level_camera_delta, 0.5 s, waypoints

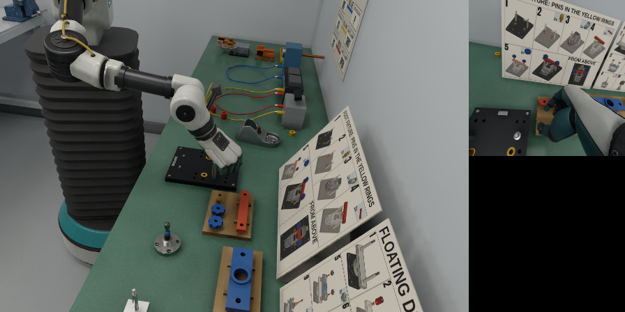R 34 574 738, 2 93 36, 89 15 -44, 14, tips 15 26 124, 15 68 126, 6 43 74, -10 40 66, -22 40 60. Base. Camera 1511, 6 59 81, 100 -10 0

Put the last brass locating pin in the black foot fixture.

R482548434499492475500t500500500i500500500m500500500r500500500l501500498 B500500500
